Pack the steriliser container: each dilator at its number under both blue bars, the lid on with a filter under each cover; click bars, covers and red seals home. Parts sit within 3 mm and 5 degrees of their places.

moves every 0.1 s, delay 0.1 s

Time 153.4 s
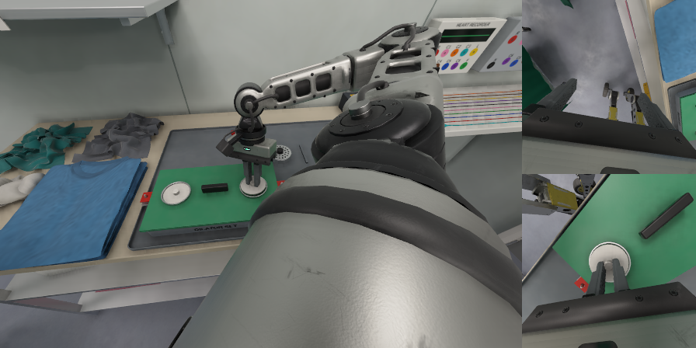C548 R495600330500597477408510539014e564528344 L371556231500600500549500587110e400516167 E440548

R501504500507500504500
R501505499507500504500e508498496
Re505502498
R500500500501500501510
hold
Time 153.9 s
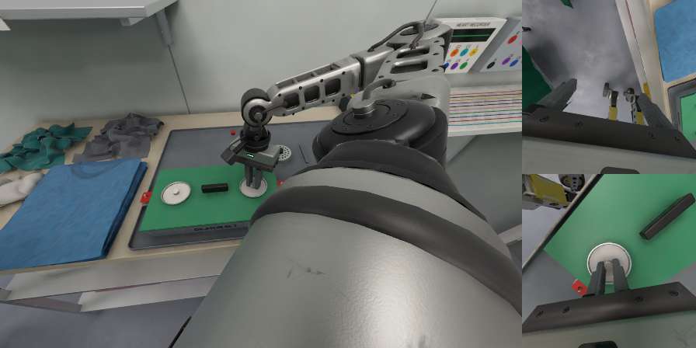C548 R495602330495599487408500540014e567527342 L371556231500600500549500587110e400516167 E440548

R500500500
hold
hold
R500495500
R501487500
R503477505
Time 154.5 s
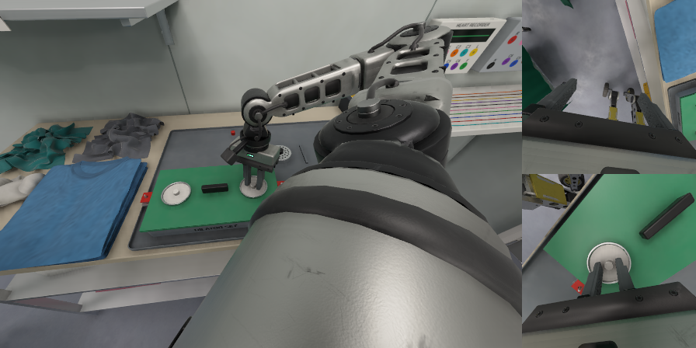C548 R495601330495599487408500540024e567527342 L371556231500600500549500587110e400516167 E440548

R506471512501500500500
R513479527502500499500
R519491541503500498500
R523498547503500498500
R523500548504500498518
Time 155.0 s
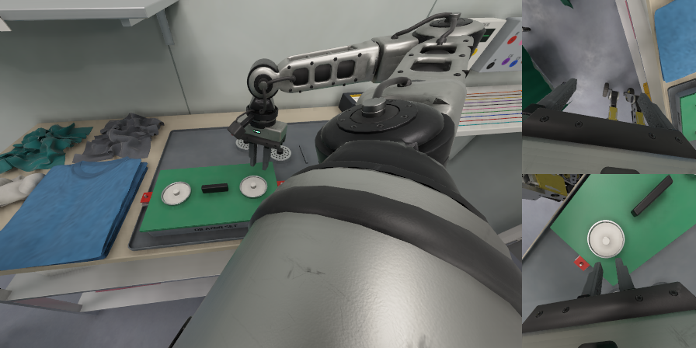C548 R500591341496599490408500540024e573524338 L371556231500600500549500587110e400516167 E440548

R523500548504500498500
R523500548504500498500
R523501548504500498500
R522504546504500498500
R516515534504500499500
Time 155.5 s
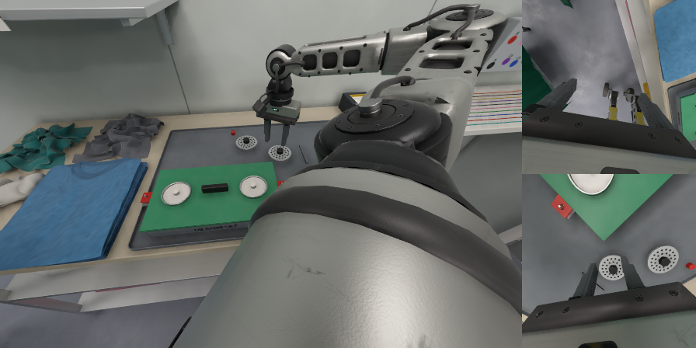C548 R512591367499600496408500540042e575521335 L371556231500600500549500587110e400516167 E440548

R510526520e495506505
R504525509
R500517503
R500509500
hold
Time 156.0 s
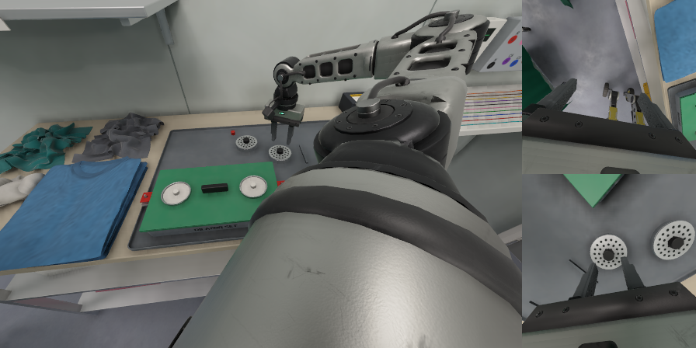C548 R517600378500600500408500540042e573523337 L371556231500600500549500587110e400516167 E440548

hold
hold
R500505499
R500510499
R499516499
R499519500
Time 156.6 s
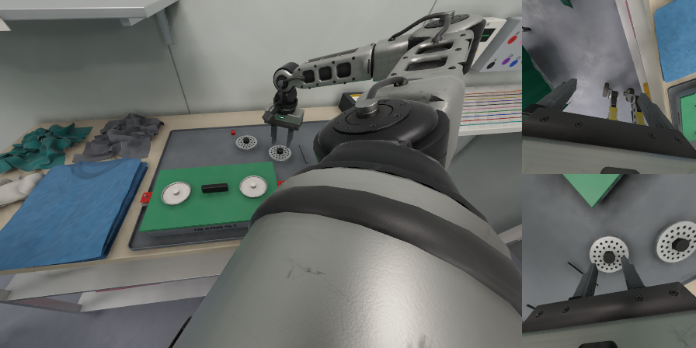C548 R517603377500600500408500540042e573523338 L371556231500600500549500587110e400516167 E440548

R500518500
R500513500
R500507500
R500502500
hold
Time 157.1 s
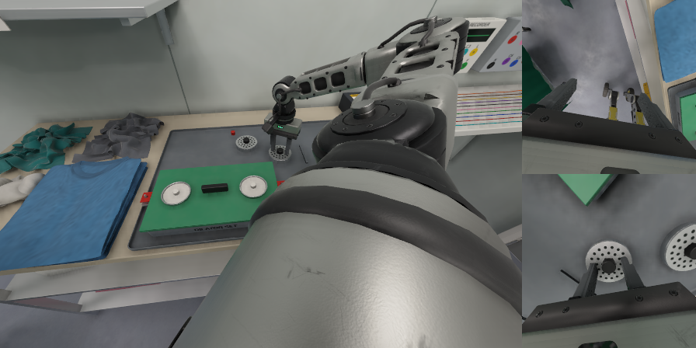C548 R517611377500600500408500540042e570525340 L371556231500600500549500587110e400516167 E440548

R500500500500500499460
R500500500500500499460
R500500500500500500475
hold
R500499500
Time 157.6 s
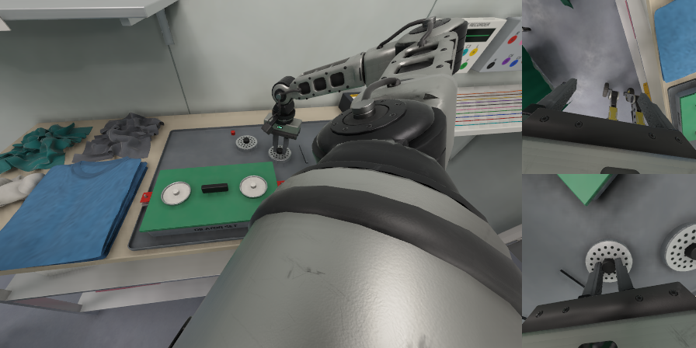C548 R517611377500600500408500540022e570525340 L371556231500600500549500587110e400516167 E440548

R500494500
R500486500
R500472500
R499461498
R495456491
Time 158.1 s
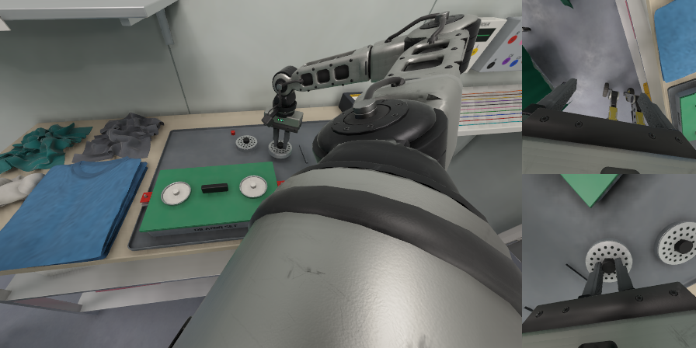C548 R517605377500600500408500540022e572523338 L371556231500600500549500587110e400516167 E440548

R490459481499500499500e507500494
R483474467497500498500
R478490457496500498500
R475499452496500498500
R475501451496500498500
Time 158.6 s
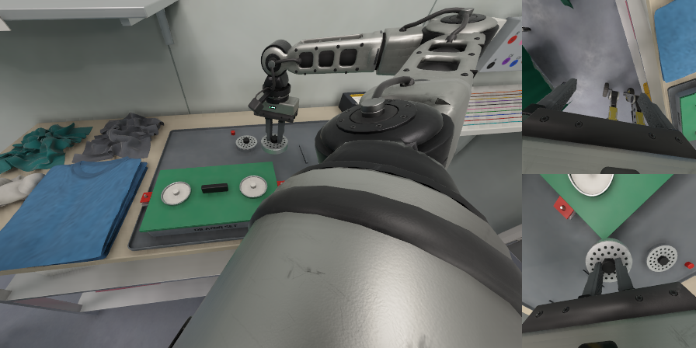C548 R509588362503600497408504540022e574523336 L371556231500600500549500587110e400516167 E440548

R475501451497500499500
R475501451497500499500
R477501455496500498500
R480503461496500498500
R487508476
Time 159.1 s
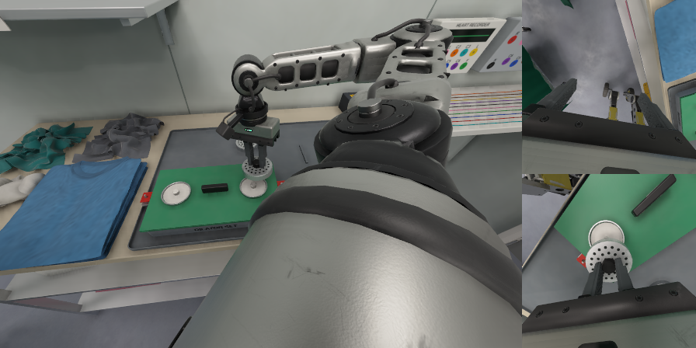C548 R496589336506599491408509539022e566527343 L371556231500600500549500587110e400516167 E440548

R495511489
R499508497
hold
hold
hold
R500505500
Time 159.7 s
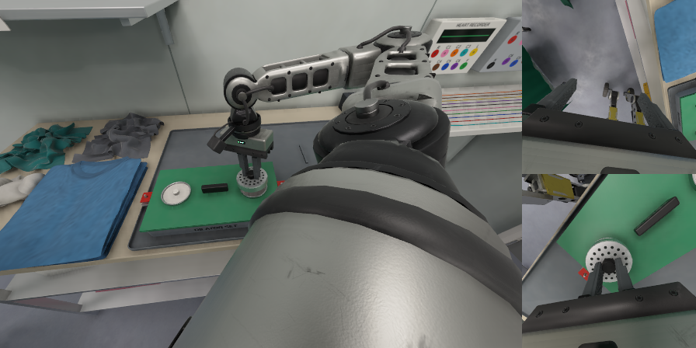C548 R494592331506599490408510539022e562529346 L371556231500600500549500587110e400516167 E440548

R500510500500499500500
R500510500
R501506500
R501503498
R502502496
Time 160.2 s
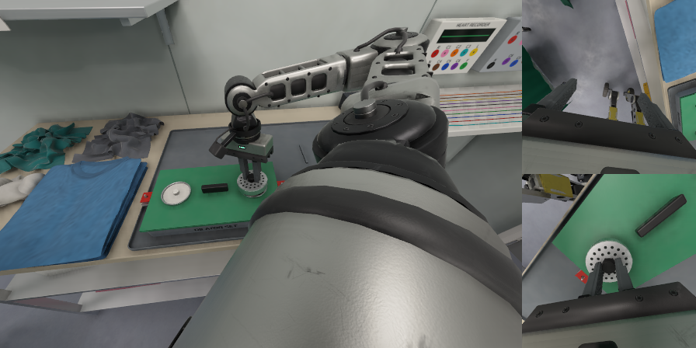C548 R494596331507599490408510538022e561530346 L371556231500600500549500587110e400516167 E440548

R502502497503500502500
R501503499506500504500
R501504499507500504500
R500505499506500504500
hold
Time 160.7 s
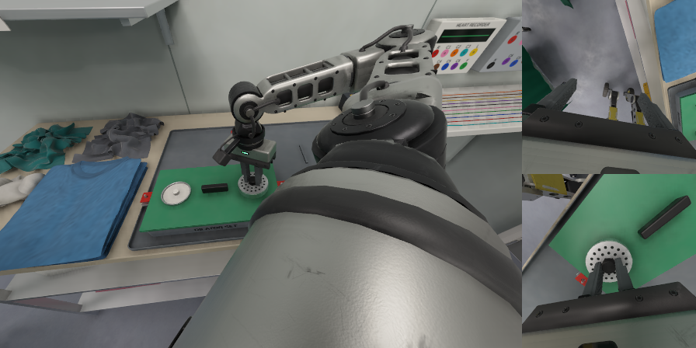C548 R495598330502600497408503539022e563528345 L371556231500600500549500587110e400516167 E440548

R500501500501500501500
hold
hold
R500504500
R500506500
R500509500
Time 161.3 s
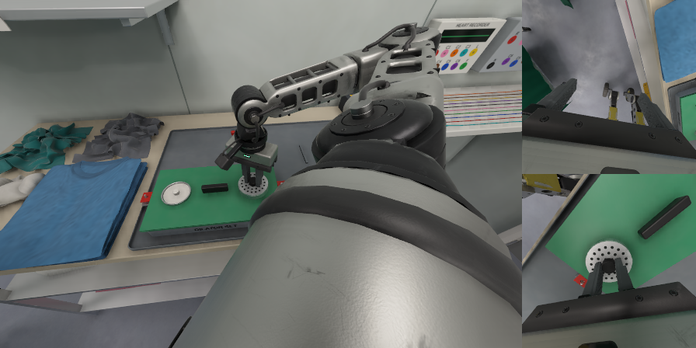C548 R495598330500600500408500539022e564528344 L371556231500600500549500587110e400516167 E440548

R500512500
R500514500
R500515500
hold
hold
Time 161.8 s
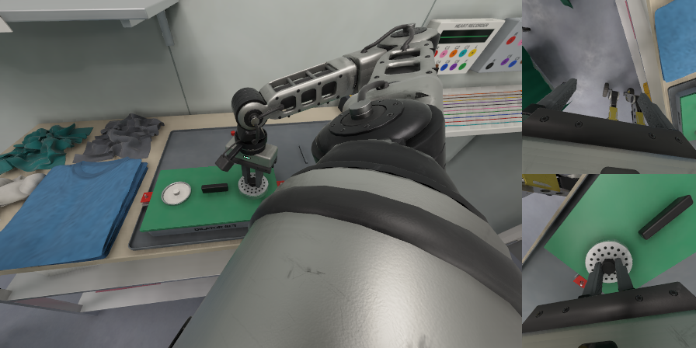C548 R495599331500600501408499539022e564528345 L371556231500600500549500587110e400516167 E440548

hold
R500508500
R500501500499500500510
R500500500
hold
hold
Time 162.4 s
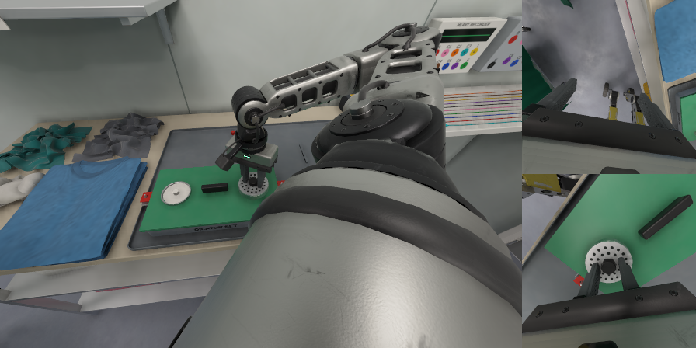C548 R495599330500600500408500539032e564528344 L371556231500600500549500587110e400516167 E440548

R500499500
R500494500
R499486501
R499476507
R498471516
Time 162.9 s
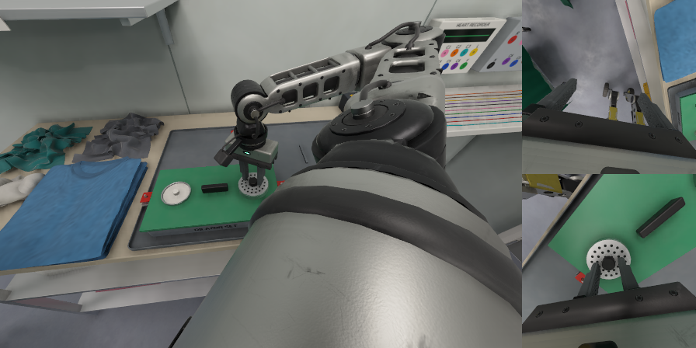C548 R495595330500600500408500539032e565527344 L371556231500600500549500587110e400516167 E440548

R496480532
R493492546
R493499553
R493500554500500500510
R493500554
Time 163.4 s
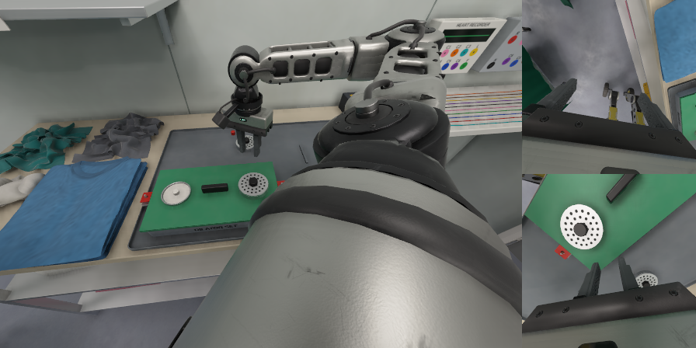C548 R492587352500600499408500539032e564527344 L371556231500600500549500587110e400516167 E440548

R492501554
R492501554
R493501553
R493504553
R493509550e473509510
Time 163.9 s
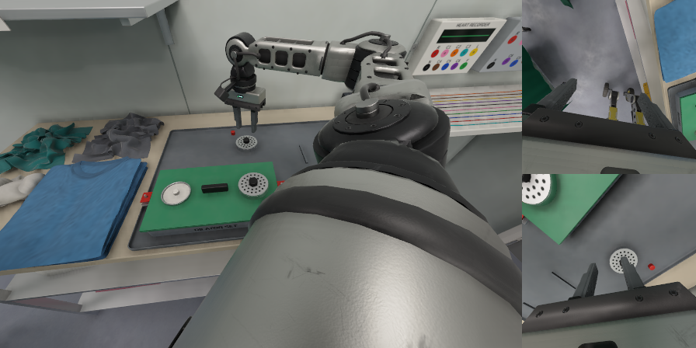C548 R488588380500600499408500539042e554533349 L371556231500600500549500587110e400516167 E440548

R495522534501501499500
R497532517
R500531505
R500520501
R500509500
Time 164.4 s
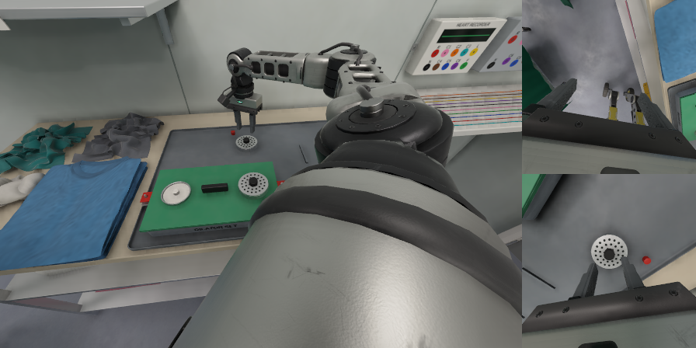C548 R486600392500600499408501540042e545537352 L371556231500600500549500587110e400516167 E440548

hold
R500501500
hold
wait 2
R500505500
R499511500
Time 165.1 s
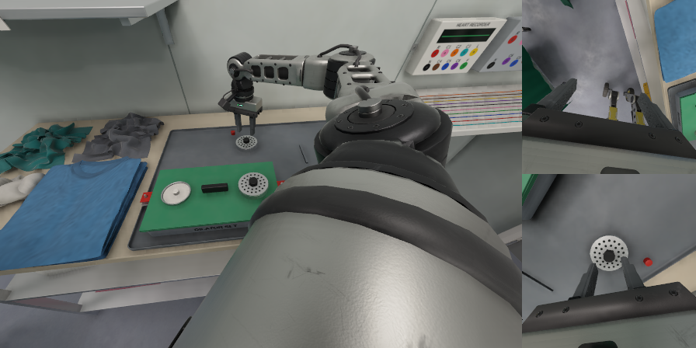C548 R486601392500600500408500540042e545538352 L371556231500600500549500587110e400516167 E440548

R499517499501499501500
R500519499
R501517500500500500500
R500513500
R499507500
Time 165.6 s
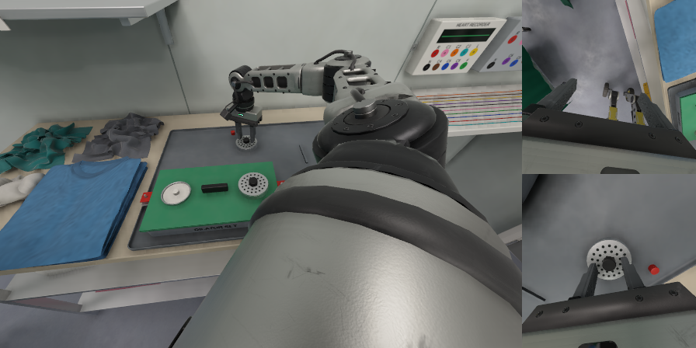C548 R486610392500600500408500539042e544540352 L371556231500600500549500587110e400516167 E440548

hold
R500500500
R500500500500500500460
R500500500500500500460
R500500500500500500460
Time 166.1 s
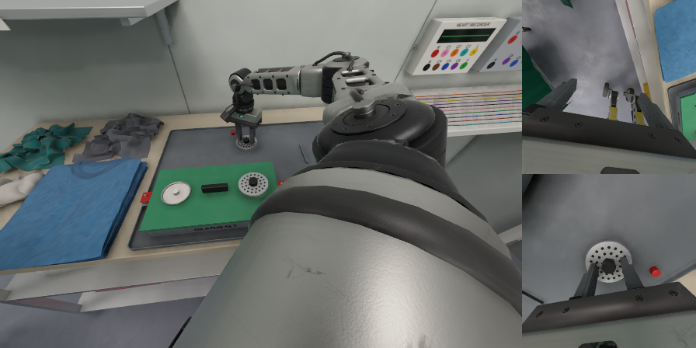C548 R486611392500600500408500539025e544540352 L371556231500600500549500587110e400516167 E440548

hold
R500499500
R500494500
R500487500
R500475500
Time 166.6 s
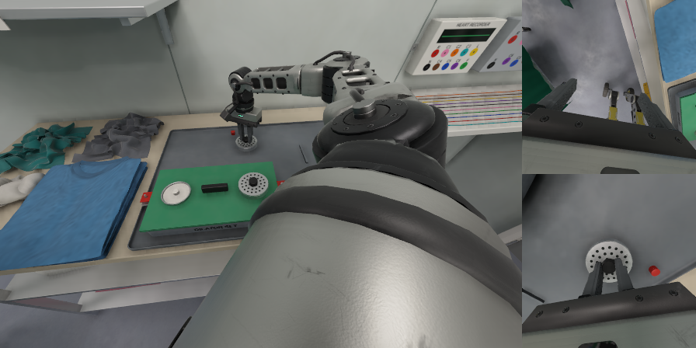C548 R486609392500600500408500539022e544540352 L371556231500600500549500587110e400516167 E440548

R500463499
R497456495
R492456489
R484469476499500499500
R476485463498500499500
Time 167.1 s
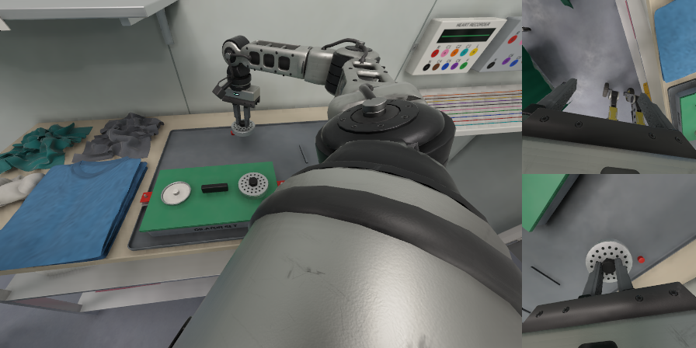C548 R483589389500600500408500539022e546536352 L371556231500600500549500587110e400516167 E440548

R471496457497500499500
R471499456497500499500
R471500456497500499500
R471500456497500499500e480504503
R470501456e476503503
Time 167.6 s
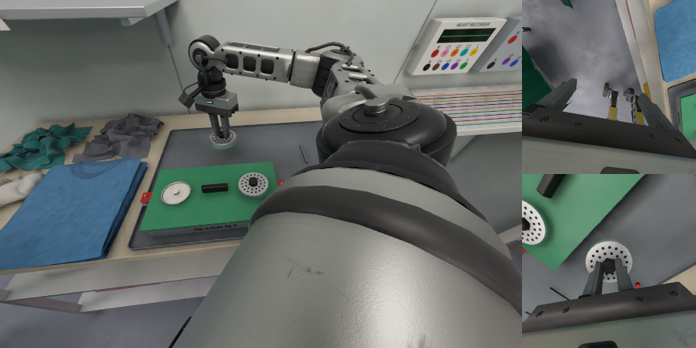C548 R468587366502600496408503539022e539538353 L371556231500600500549500587110e400516167 E440548

R470500455498500499500
R471500455497500499500
R471500456497500499500
R471500457
R472501457498500499500
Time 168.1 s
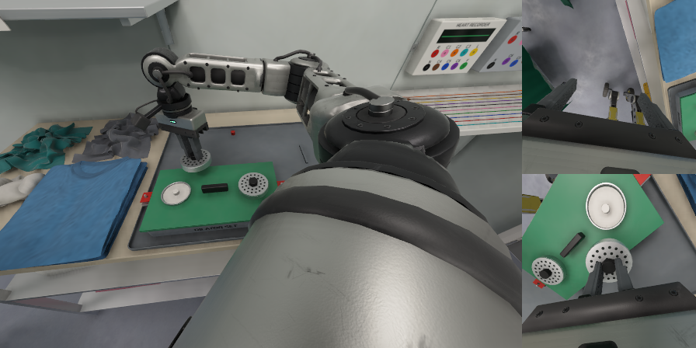C548 R453587342504600492408507539022e524541354 L371556231500600500549500587110e400516167 E440548

R475504461497500499500
R479508468
R487511481
R494512492
R499508498
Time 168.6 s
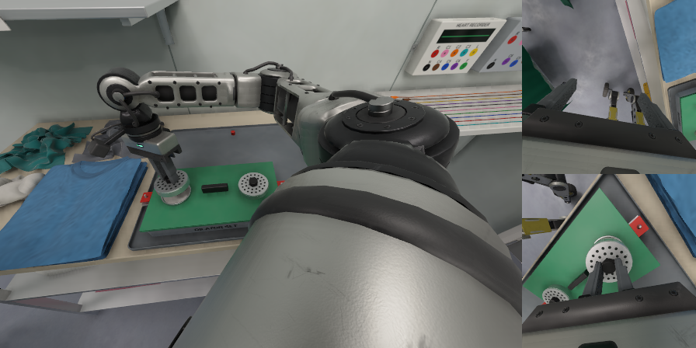C548 R443590326505599489408509539022e509545351 L371556231500600500549500587110e400516167 E440548

hold
hold
hold
R500505501
R500510501
R500510500499500500500
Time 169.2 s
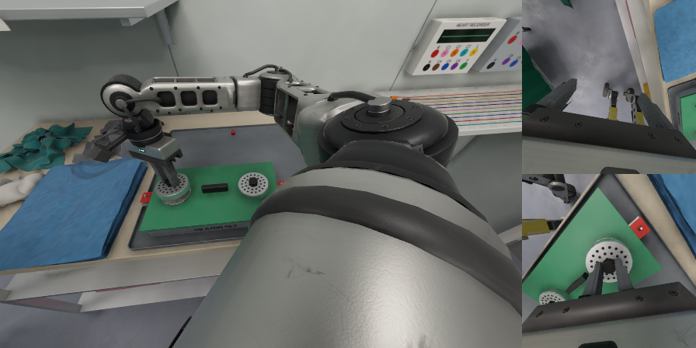C548 R442594325505599489408509539022e509546351 L371556231500600500549500587110e400516167 E440548

R500506499
R501502498
R502501497501500500500
R501502497503500501500
R500504497506500503500
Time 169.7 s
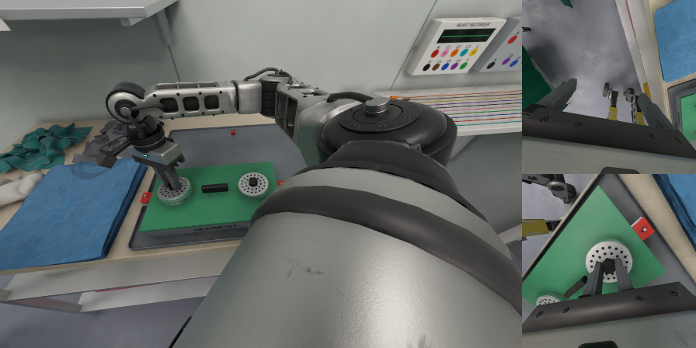C548 R443596324505599489408508539022e509547351 L371556231500600500549500587110e400516167 E440548

R500505499507500504500
R501504500507500503500
R500503500
hold
R500501500
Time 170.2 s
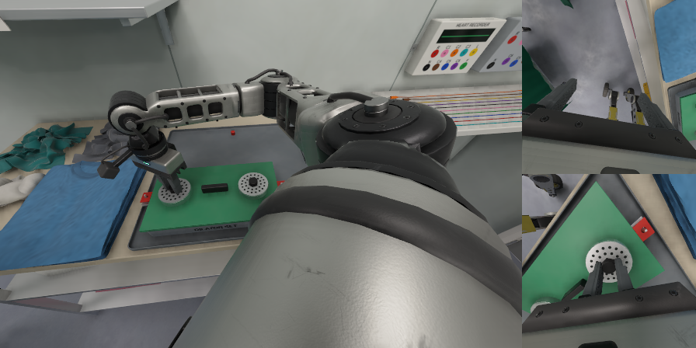C548 R443598324500600499408500539022e510548351 L371556231500600500549500587110e400516167 E440548

hold
R500502500
R500504500500500500500
R500506500
R500510500
R500513500
R501515500
R501517500
hold
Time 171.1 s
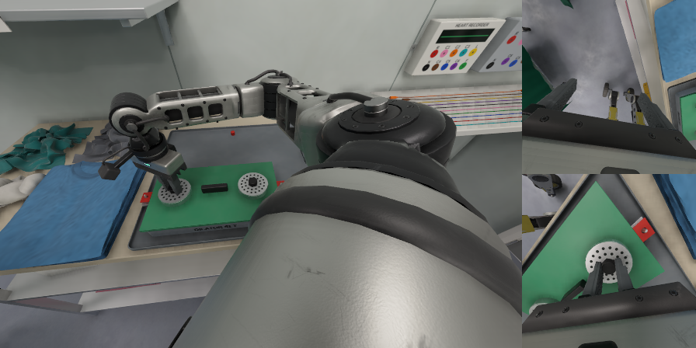C548 R442599324499600500408499539022e510548351 L371556231500600500549500587110e399516167 E440548

hold
hold
R500510500
R500505500500501499510
R500504500
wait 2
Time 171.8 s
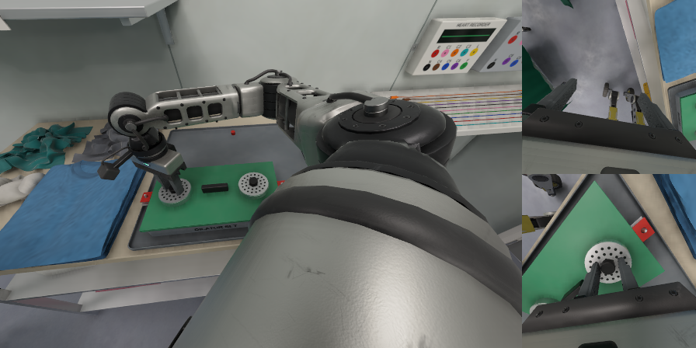C548 R442599324500600500408500540032e510548351 L371556231500600500549500587110e400516167 E440548

R501503500
R501498500
R502491501
R502478505
R504471513
R509478528
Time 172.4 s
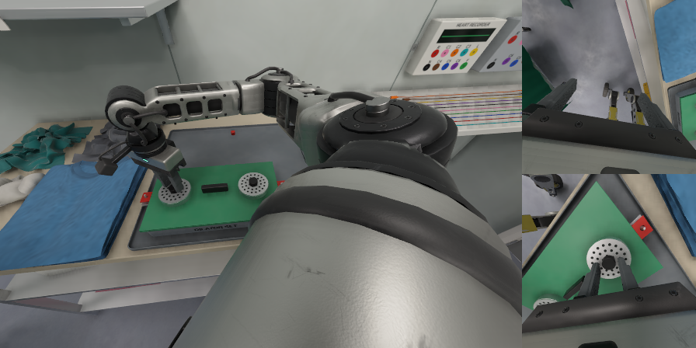C548 R443594325500600500408500540032e510546351 L371556231500600500549500587110e400516167 E440548

R514491542
R516498549
R516500550500500500503
R517500550
R517500550
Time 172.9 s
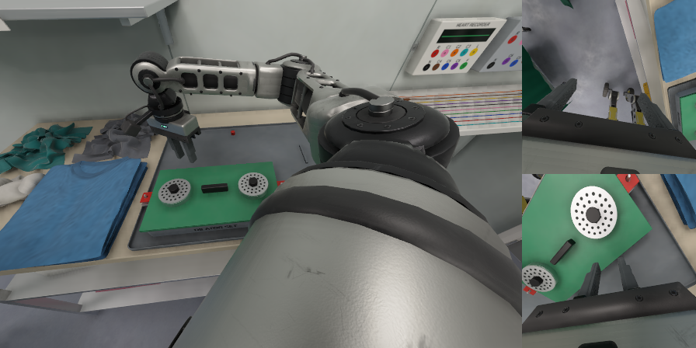C548 R450588346500600499408500540033e521542354 L371556231500600500549500587110e400516167 E440548

R517500550
R516500550
R516500549
R516500549
R516500550
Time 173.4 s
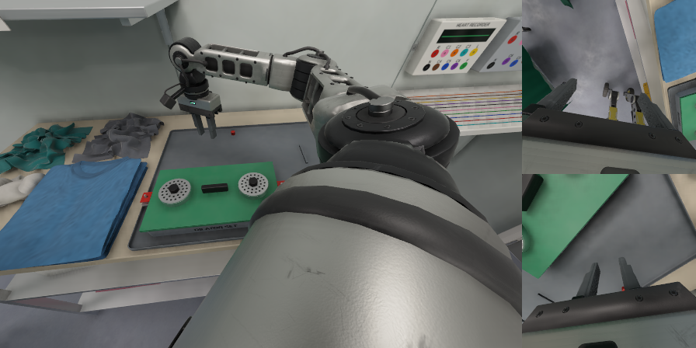C548 R459588373500600499408500540035e528540354 L371556231500600500549500587110e400516167 E440548

R516500550
R516500549
R516502548
R515509545501499500500
R512518539
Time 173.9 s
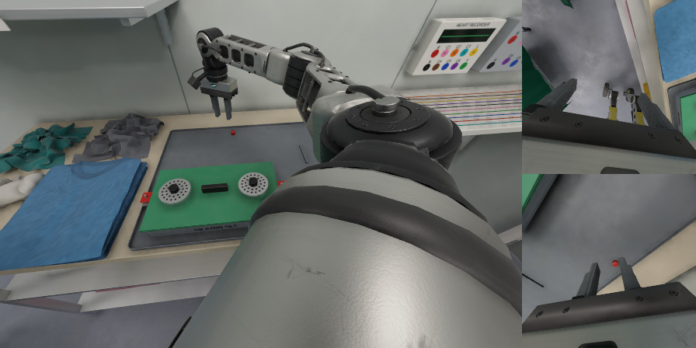C548 R467589400500600499408500540035e523539354 L371556231500600500549500587110e400516167 E440548

R507530523
R502536508
R500530502
R499518500
R499508500
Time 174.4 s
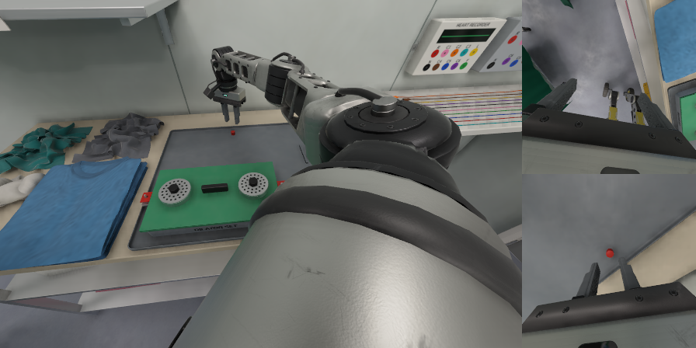C548 R471602410500600500408500539035e513542352 L371556231500600500549500587110e400516167 E440548

R499503500
hold
hold
R500505499
R499511499
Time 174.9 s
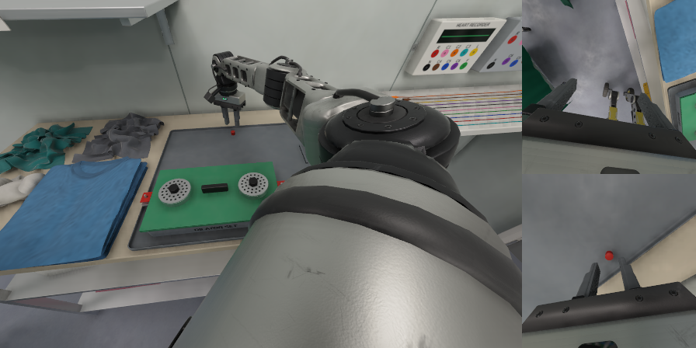C548 R471605411500600500408500539035e513543352 L371556231500600500549500587110e400516167 E440548

R499516500
R499519500
R500518500
R500513499
R499507500
